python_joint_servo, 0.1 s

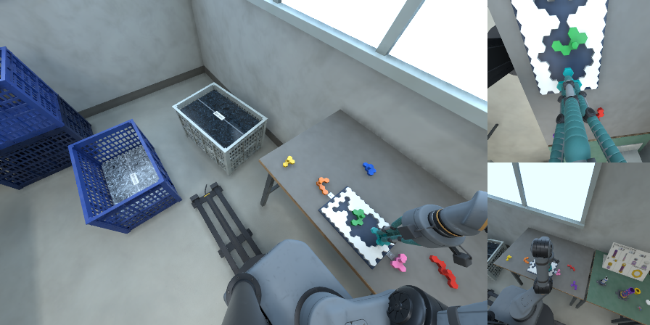R joints 29 -46 9 139 -9 37 -118, 420 -5 867, 0 0 -100, 81 59 0, 12. Torso joints 687. Base. Camera -20 223 1504, 30 40 -86, 80 -60 0
arm.servo_j([0.499, -0.802, 0.164, 2.424, -0.164, 0.646, -2.064])
arm.gripper.move(0.012)
torso.move(0.687)
base.move(0.000, 0.000, 0.000)

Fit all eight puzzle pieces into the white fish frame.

arm.servo_j([0.498, -0.803, 0.164, 2.429, -0.162, 0.638, -2.058])
arm.gripper.move(0.000)
